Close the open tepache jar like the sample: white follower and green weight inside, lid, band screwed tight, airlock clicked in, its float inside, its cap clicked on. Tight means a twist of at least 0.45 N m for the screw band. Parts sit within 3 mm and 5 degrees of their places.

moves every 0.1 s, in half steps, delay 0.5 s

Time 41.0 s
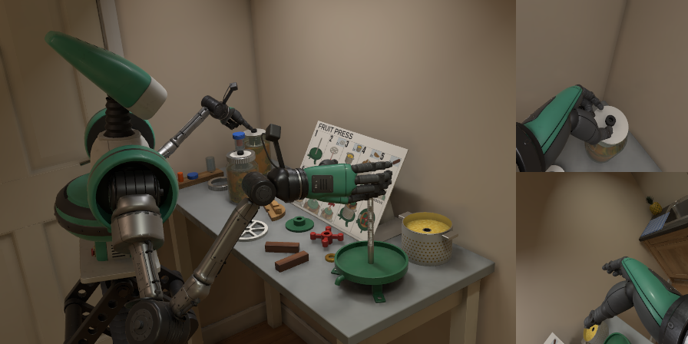C521 R544601509559515579580494441096t515488623i521606624m504606625r487607622l472604602e441660471 L477654770568571517525499403023t515479625i515426625m506456572r490458564l479461558e392659689

Lt500507501i500491500m500499505r500501501
Lt499526500i500471497m498489523r499499515l500501505
Lt498543493i501455489m497454540r497477541l499493530
Lt499548484i506454483m497423531r495436546l495460545
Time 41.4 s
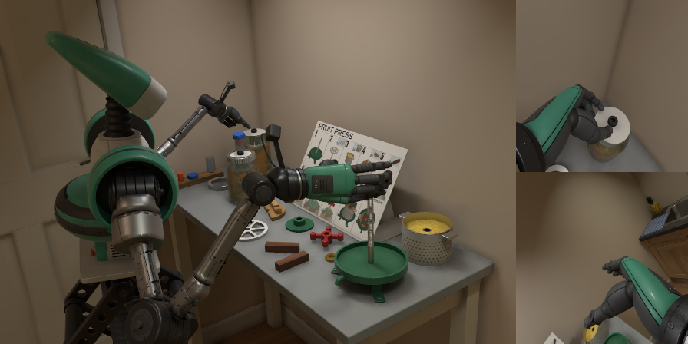C521 R544601509559515579580494441096t515488623i521606624m504606625r487607622l472604602e441660471 L476653770568571517525499403021t515478625i515428625m506456573r490459565l479461559e390659689

Lt500536481m498424510r497412522l489422526
Lt501519486i505485490m501452494r500430499l491421496
Lm501482493l495453482
Lr501490494l501485488
Lt501497502i500502502m501503502r500502502l503503503
